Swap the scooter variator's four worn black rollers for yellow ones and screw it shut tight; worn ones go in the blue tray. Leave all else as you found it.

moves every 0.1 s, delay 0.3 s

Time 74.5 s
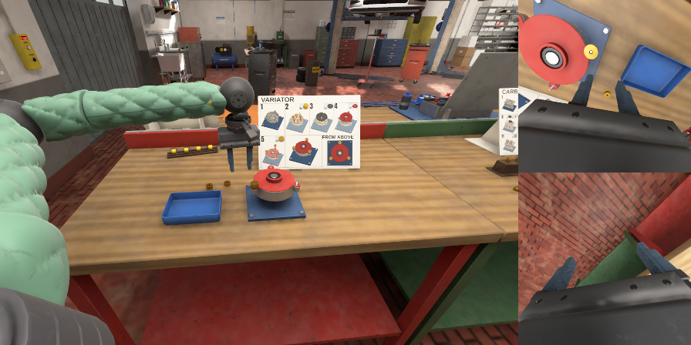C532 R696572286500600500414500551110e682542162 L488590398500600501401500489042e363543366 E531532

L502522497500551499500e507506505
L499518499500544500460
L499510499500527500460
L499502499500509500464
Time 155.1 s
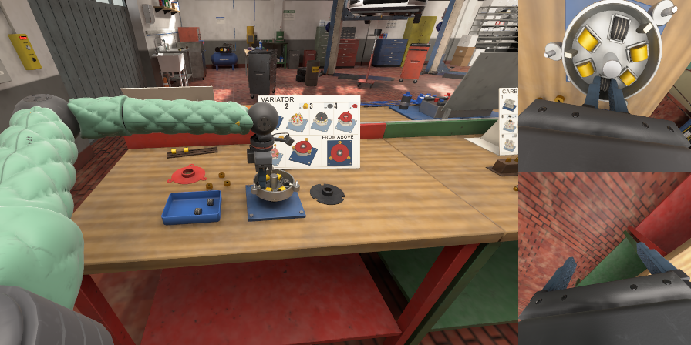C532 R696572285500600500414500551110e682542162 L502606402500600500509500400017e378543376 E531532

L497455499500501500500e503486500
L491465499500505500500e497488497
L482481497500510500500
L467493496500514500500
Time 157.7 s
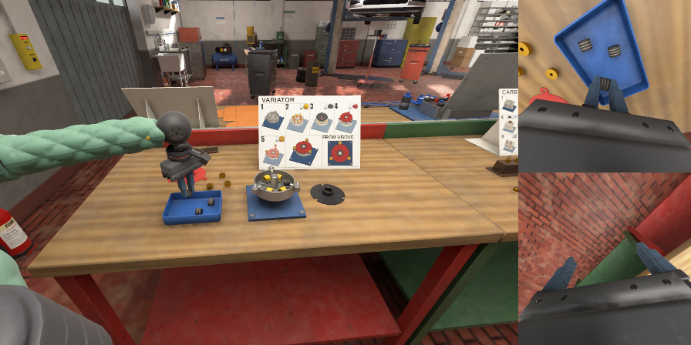C532 R697572286500600500414500551110e683542163 L444610395500600500442500419017e334557333 E531532

L500516497
L500521498
L499520499
L499514499
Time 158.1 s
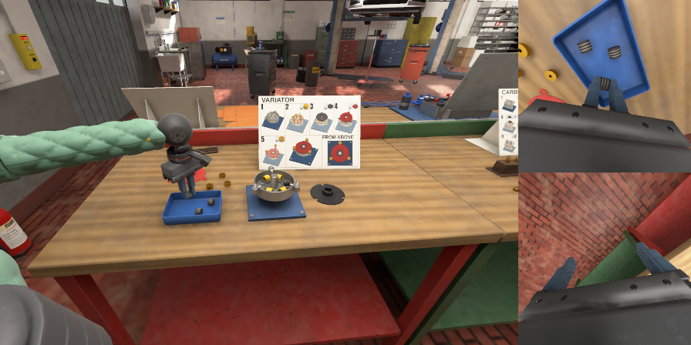C532 R697572286500600500414500551110e683542163 L444612394500600500442500419017e334557333 E531532

L499506499501500500500
hold
hold
hold
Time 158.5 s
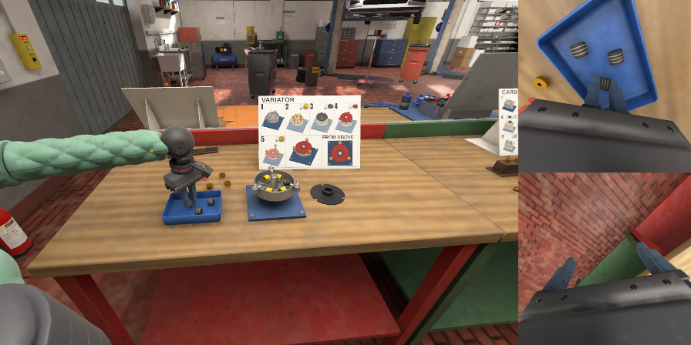C532 R697572286500600500414500551110e683542163 L444620394500600500442500419017e334558333 E531532

L500499499500500500510
hold
hold
hold
hold
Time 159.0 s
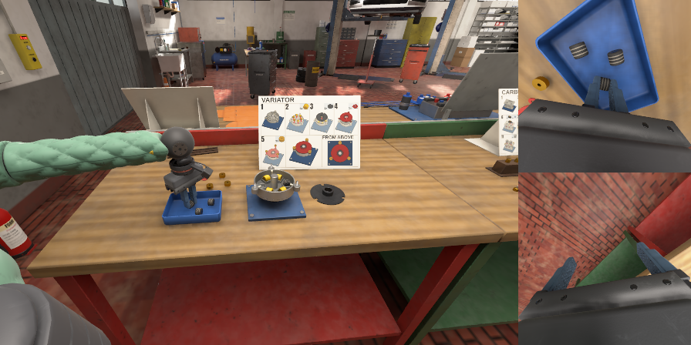C532 R697572286500600500414500551110e683542163 L444620394500600500442500419017e334558333 E531532

hold
L499494499
L499486500
L499475503500502500509
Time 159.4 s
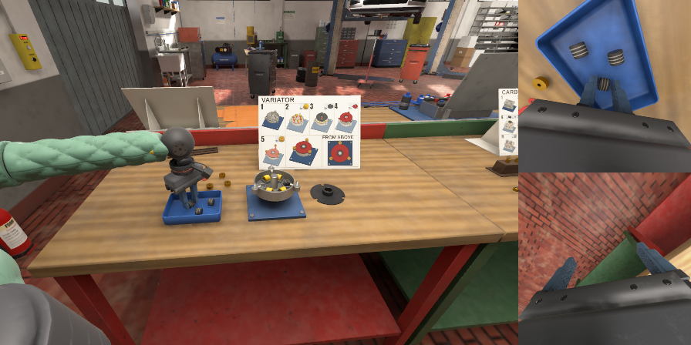C532 R697572286500600500414500551110e683542163 L444620394500600500442500419027e334558333 E531532

L497464509500504500500
L494467519500507500500
L490481531500509500500
L486494543500510500500
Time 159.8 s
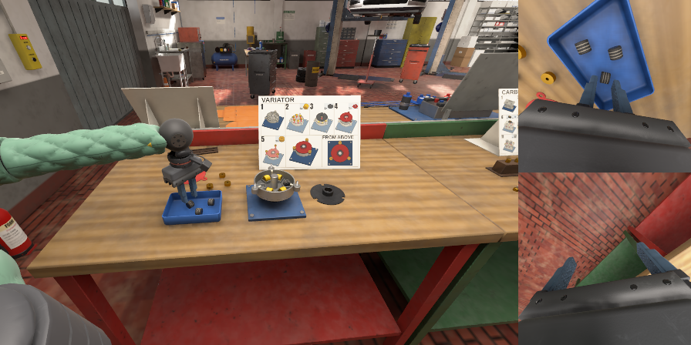C532 R697572286500600500414500551110e683542163 L444613395500600500440500420027e334557333 E531532

L483498554500511500500
L481499559500512501500
L481499560501511501500
Re500499504 L481498561501511500500e520491526
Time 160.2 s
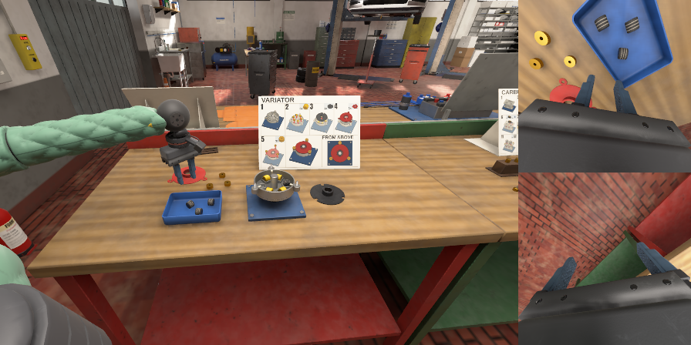C532 R697572286500600500414500551110e683542163 L439606411501600500429500429036e336556336 E531532

L482498559501511500500
L478496567501513500500
L481498562501512500500
L482500560501511501500
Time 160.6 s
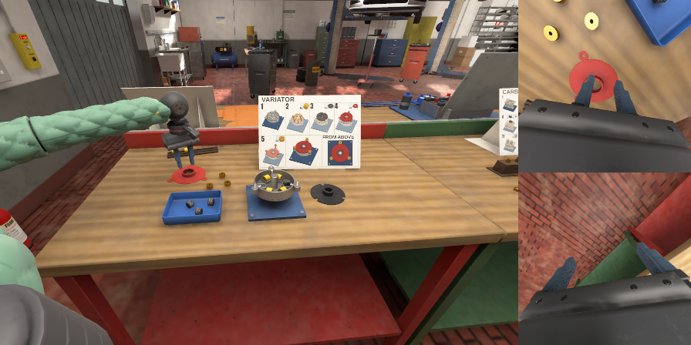C532 R697571286500600500414500551110e683542162 L432606436500600499419500441036e342554344 E531532

L482499560501511501500
L482501558501511500500e536491533
L484508551501511500500
L487512541502510501500
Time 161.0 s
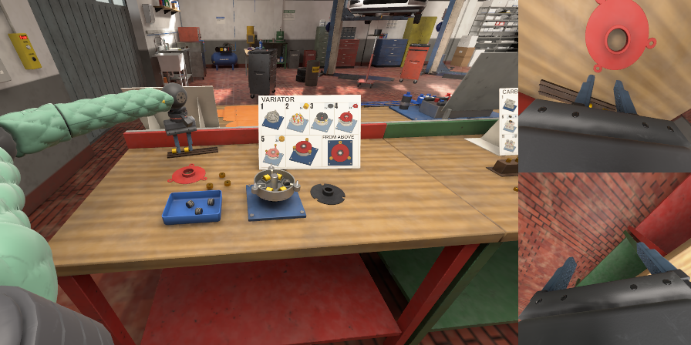C532 R697571286500600500414500551110e683542162 L423606464500600499410500457036e352550356 E531532

L491517528502509501500
L494514517501507500500
L498508507
L499502500501501501500
